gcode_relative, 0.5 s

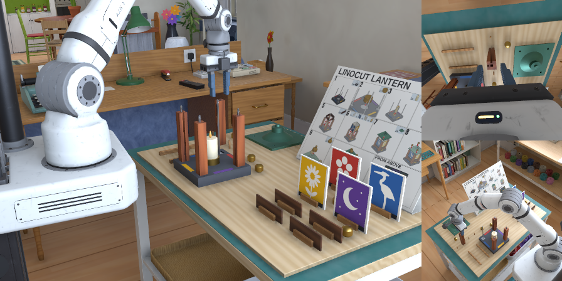R 545 334 1006, 0 0 -100, 99 12 0, 40. Base. Camera -30 -1060 1368, 34 88 -33, 93 -37 -3

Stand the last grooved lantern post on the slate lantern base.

G91 G1 X0.2 Y-1.7 Z-37.2
